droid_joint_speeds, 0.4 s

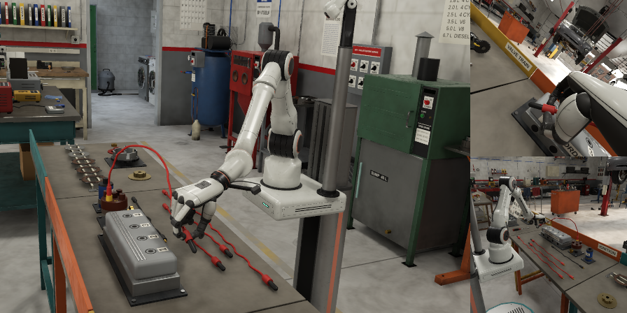R joints -41 24 115 63 -28 -36, 621 401 1015, 35 8 -93, 88 32 36, 6, tips 24 46 154, 26 82 157, 9 64 89, -15 61 79, -31 60 72. Torso joints 595. Base. Camera 1074 1602 1622, -43 -86 -26, -90 43 6

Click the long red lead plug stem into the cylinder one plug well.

[-0.15, 0.14, -0.48, 1.44, -0.56, -1.52, 1.00, 0.000, 0.000, 0.000, 0.000, 0.000, 0.000, 0.000, 0.000, 0.000, 0.000, 0.000, 0.000, 0.000, 0.000, 0.000, 0.000, 0.000, 0.000, 0.000]
